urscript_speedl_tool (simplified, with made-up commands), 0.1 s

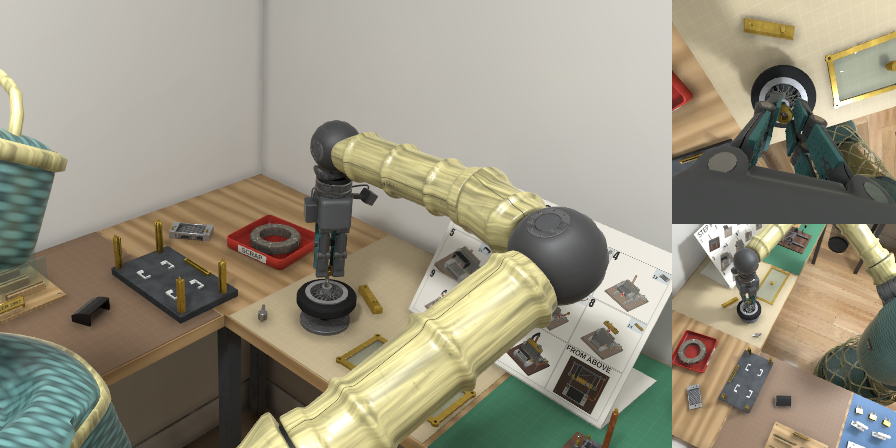R 28 692 1153, 0 100 0, 17 0 -99, 18. Camera 820, 3 47 88, 100 -6 0

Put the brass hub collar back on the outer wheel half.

speedl(in_tool([0.000, 0.004, 0.047, 0.00, 0.00, 0.00]), a=5)
rq_move(254)
